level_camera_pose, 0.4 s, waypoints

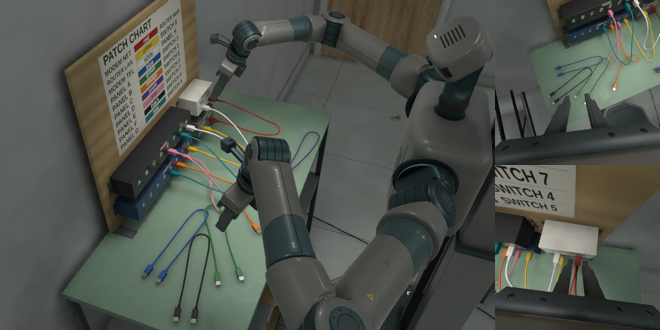R -91 878 1327, -39 91 14, 34 1 94, 23. L -29 795 692, -30 93 22, 58 -1 82, 36. Base. Camera 1054, 1 67 74, 100 -2 0
R477719582461591514534501594023 L493699423470593522558499582036 B500500500

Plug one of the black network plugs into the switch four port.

R480716581461591514534501594023 L492700422469593520552499585036
